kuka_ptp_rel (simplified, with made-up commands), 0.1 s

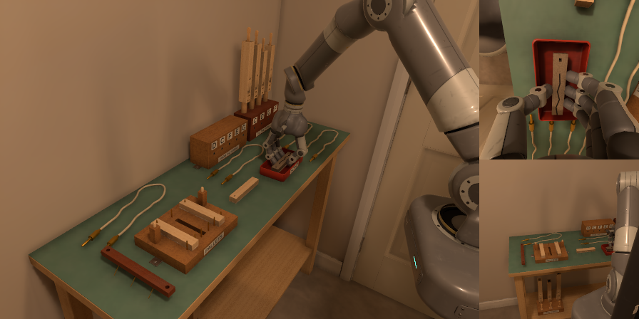R joints 34 39 -14 97 2 50 -53, 486 -407 38, 5 -2 -100, 96 -27 5, 20, tips 0 -23 175, 30 20 178, 0 20 178, -30 20 178. Torso joints 702. Camera 379 656 626, 21 -84 -50, -96 -27 5

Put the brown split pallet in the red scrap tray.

GRIP(23.4)
